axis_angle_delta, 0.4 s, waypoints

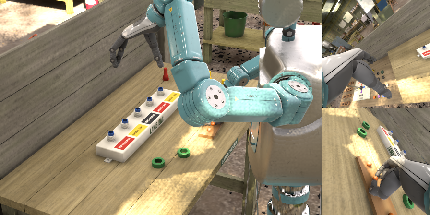R 297 -315 10, 1 0 -100, 93 37 1, 6, tips 18 30 107, 18 59 108, 6 44 74. L 458 251 530, 0 0 -100, -100 0 0, 96, tips 15 12 123, 21 -106 124, 4 -106 125. Base. Camera 180 1476 1087, 15 -86 -48, -99 -16 -2

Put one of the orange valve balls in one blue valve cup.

right position: 0.3 0.2 1.2; rotation: -0.31 0.95 0.04 0.2; gripper: 0.0; thumb: 0.1 0.6 -0.3; index: 0.1 -0.5 -0.3; middle: 0.0 0.0 -0.4
left position: 0.0 0.0 0.0
